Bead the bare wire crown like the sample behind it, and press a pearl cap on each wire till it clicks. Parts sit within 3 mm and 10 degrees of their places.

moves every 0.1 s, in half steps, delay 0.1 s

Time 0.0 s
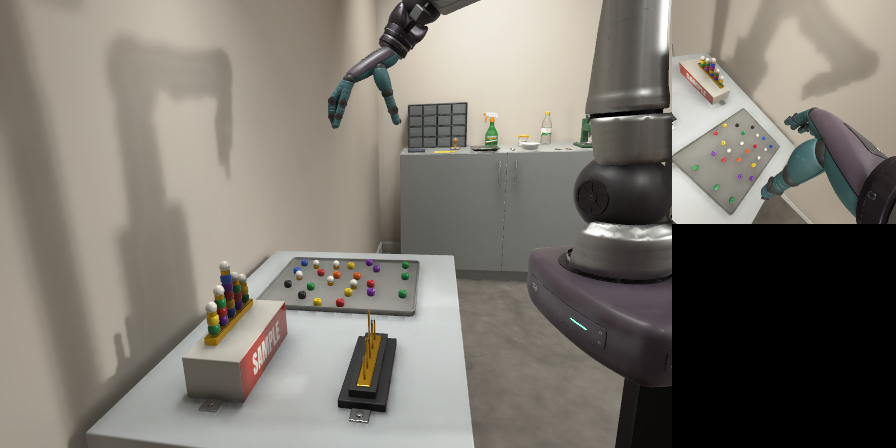C515 R513509472500600500400500495096t515488623i521606624m504606625r487607622l472604602e593447407

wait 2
Ri501500500r500489501l500498501
R502500499i502500500m501500500r500458494l502476507
Ri502500500m502500500r502437467l506446496
Rm502500500r503449447l507439468
Rr502477457l505461455
Rl501488464
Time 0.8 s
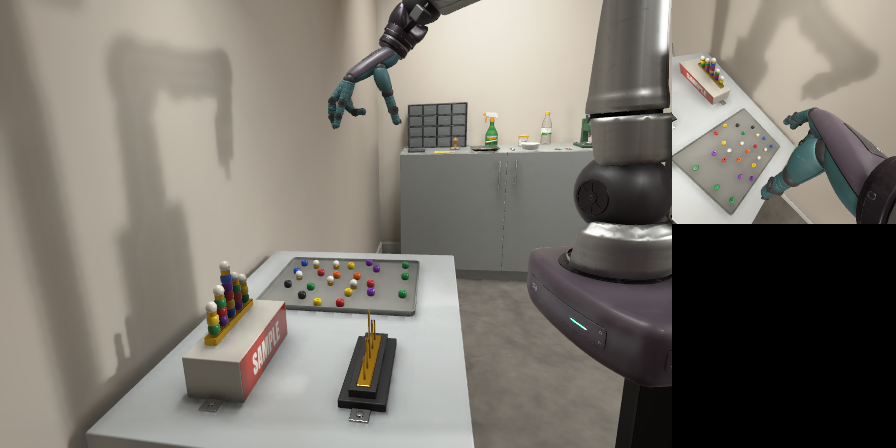C515 R513509472500600500400500495096t515488623i523605624m506606625r489543591l477550598e593447407

Rr500500496l500500486
Rr500500498l501500497
Rr500500498l501500498 B497498500
Rr500500498 B491492500
Rr500500498 B481484500
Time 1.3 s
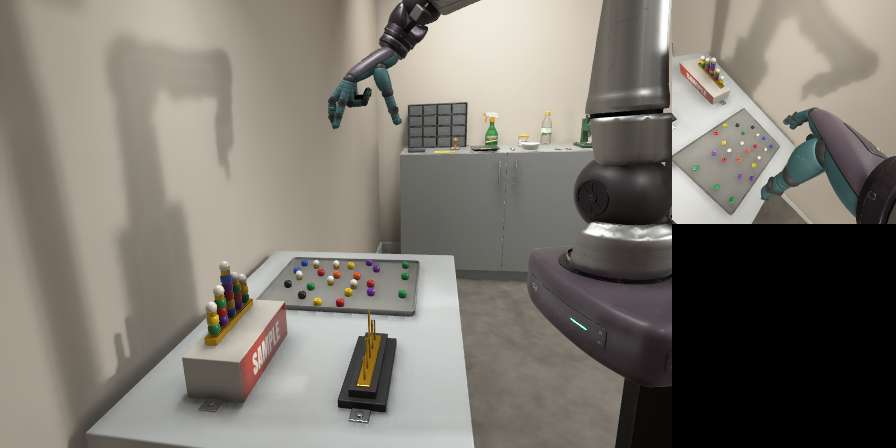C515 R514509472500600500400500495096t515488623i523606624m506606625r490540569l479538562e595447409

Rr500500498l500501499 B471476500
Rr500500498 B463469500
Rl500501499 B457463500
Rr500501499 B452459500
R499500503 B449458500
